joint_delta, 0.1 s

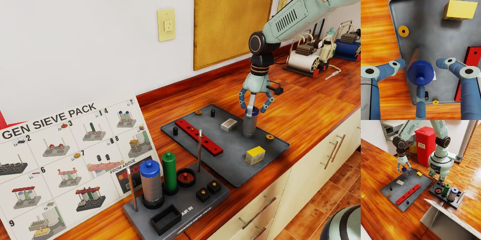R joints 18 22 103 2 50 -69, 458 -148 125, 0 -1 -100, 64 77 0, 65, tips 0 -41 146, 35 20 147, -35 20 146. Torso joints 307. Base. Camera 98 545 570, 62 -56 -55, -68 -73 -2

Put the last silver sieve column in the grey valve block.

R500501500500500500498t500502500i498499500m502499500 B500500500
